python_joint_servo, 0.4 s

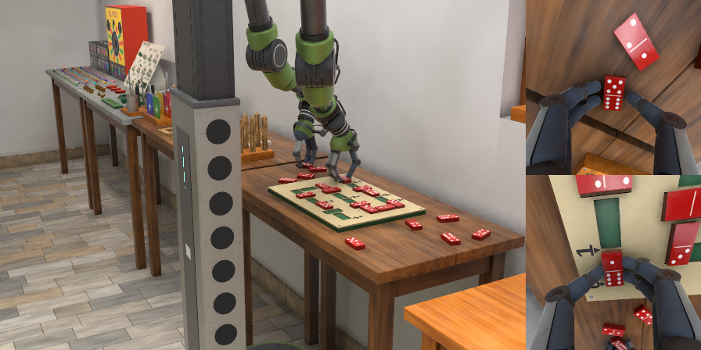R joints -59 15 52 -43 -49 -103, 375 162 833, 0 0 -100, -99 -10 0, 22, tips 0 -20 145, 12 19 146, -12 19 146. L joints 35 11 56 -1 -106 -1, 355 412 819, 0 0 -100, -83 -55 0, 35, tips 0 27 145, 12 -26 147, -12 -26 147. Torso joints 834. Base. Camera -585 -1649 1452, 34 90 -29, 93 -36 -2
right.servo_j([-1.033, 0.264, 0.907, -0.755, -0.856, -1.792])
right.gripper.move(0.022)
right.move_thumb(0.000, -0.020, 0.145)
right.move_index(0.012, 0.019, 0.146)
right.move_middle(-0.012, 0.019, 0.146)
left.servo_j([0.604, 0.184, 0.974, -0.012, -1.857, -0.019])
left.gripper.move(0.035)
left.move_thumb(0.000, 0.027, 0.145)
left.move_index(0.012, -0.026, 0.147)
left.move_middle(-0.012, -0.026, 0.147)
torso.move(0.834)
base.move(0.000, 0.000, 0.000)

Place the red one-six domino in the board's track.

right.servo_j([-1.033, 0.261, 0.914, -0.753, -0.859, -1.796])
right.gripper.move(0.024)
right.move_thumb(0.000, -0.022, 0.145)
right.move_index(0.012, 0.021, 0.146)
right.move_middle(-0.012, 0.021, 0.146)
left.gripper.move(0.024)
left.move_thumb(0.000, 0.020, 0.145)
left.move_index(0.012, -0.018, 0.147)
left.move_middle(-0.012, -0.019, 0.147)
